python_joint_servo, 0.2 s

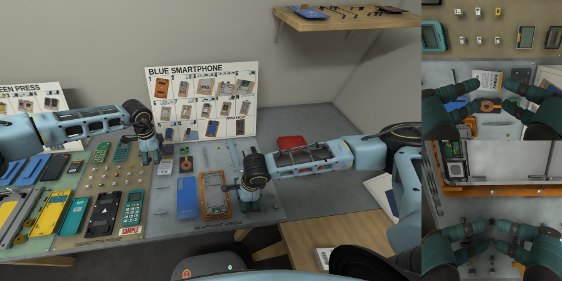R joints 80 50 -116 126 64 -68 83, 327 -161 1, 0 0 -100, 100 -1 0, 9, tips 19 -13 109, 19 13 109, -19 12 109, -19 -13 109. L joints 94 34 -112 87 -86 70 51, 512 157 75, 0 0 -100, 100 -2 0, 31, tips 19 23 109, 19 -24 109, -19 -24 109, -19 24 109. Torso joints 688. Base. Head -8 50. Camera 130 -10 600, 64 -8 -77, -13 -99 0
right.servo_j([1.404, 0.880, -2.017, 2.194, 1.119, -1.186, 1.442])
right.gripper.move(0.009)
right.move_thumb(0.019, -0.013, 0.109)
right.move_index(0.019, 0.013, 0.109)
right.move_middle(-0.019, 0.012, 0.109)
right.move_ring(-0.019, -0.013, 0.109)
left.servo_j([1.634, 0.591, -1.955, 1.527, -1.500, 1.224, 0.897])
left.gripper.move(0.031)
left.move_thumb(0.019, 0.023, 0.109)
left.move_index(0.019, -0.024, 0.109)
left.move_middle(-0.019, -0.024, 0.109)
left.move_ring(-0.019, 0.024, 0.109)
torso.move(0.688)
base.move(0.000, 0.000, 0.000)
head.move(-0.131, 0.872)

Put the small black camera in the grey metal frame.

right.gripper.move(0.000)
right.move_thumb(0.019, -0.008, 0.109)
right.move_index(0.019, 0.008, 0.109)
right.move_middle(-0.019, 0.007, 0.109)
right.move_ring(-0.019, -0.008, 0.109)
